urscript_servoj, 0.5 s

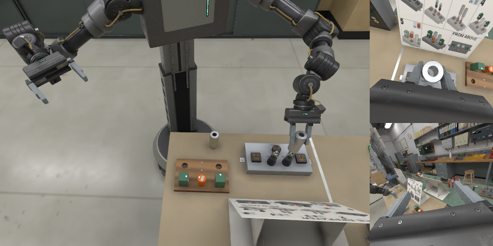R joints -11 55 61 130 -64 8 -93, 442 -467 519, 89 44 -12, 44 -90 -1, 110. L joints 59 42 -61 93 -54 -34 -86, 666 247 218, 60 -23 -77, -36 -93 0, 41. Torso joints 919. Camera 1013 -280 967, -60 16 -79, 30 95 -4
servoj([-0.1839, 0.9632, 1.0620, 2.2612, -1.1103, 0.1407, -1.6202]) # right
rq_move(0) # right
servoj([1.0230, 0.7254, -1.0685, 1.6276, -0.9439, -0.5882, -1.4950]) # left
rq_move(161) # left
set_torso([0.919])

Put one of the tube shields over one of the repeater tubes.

servoj([1.0173, 0.7284, -1.0686, 1.6077, -0.9263, -0.5805, -1.5108]) # left
rq_move(184) # left
